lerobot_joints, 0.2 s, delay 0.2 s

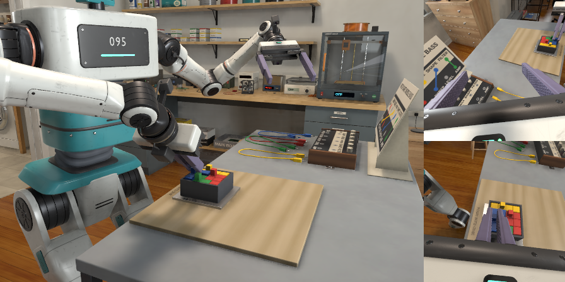R joints 87 42 -103 108 -55 42 -60, 378 20 77, -18 74 -65, 97 24 1, 11. L joints -18 61 60 106 109 -90 139, 400 447 253, 63 -54 -56, -68 -73 -6, 128. Torso joints 312. Base. Camera 855 -522 336, -60 76 -27, 78 62 1
{"right_j1.pos": 86.9, "right_j2.pos": 41.5, "right_j3.pos": -102.9, "right_j4.pos": 108.0, "right_j5.pos": -54.9, "right_j6.pos": 41.5, "right_j7.pos": -60.0, "right_grip.pos": 8, "left_j1.pos": -18.3, "left_j2.pos": 61.0, "left_j3.pos": 59.5, "left_j4.pos": 106.2, "left_j5.pos": 109.0, "left_j6.pos": -89.6, "left_j7.pos": 139.5, "left_grip.pos": 100, "t1.pos": 311.9, "forward.pos": 0.0, "left.pos": 0.0, "turn_left.pos": 0.0}

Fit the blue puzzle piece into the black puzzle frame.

{"right_j1.pos": 86.3, "right_j2.pos": 41.4, "right_j3.pos": -103.0, "right_j4.pos": 107.8, "right_j5.pos": -55.2, "right_j6.pos": 41.2, "right_j7.pos": -60.3, "right_grip.pos": 20, "left_j1.pos": -18.3, "left_j2.pos": 61.0, "left_j3.pos": 59.5, "left_j4.pos": 106.2, "left_j5.pos": 109.0, "left_j6.pos": -89.6, "left_j7.pos": 139.5, "left_grip.pos": 100, "t1.pos": 311.9, "forward.pos": -0.2, "left.pos": 0.0, "turn_left.pos": 0.0}
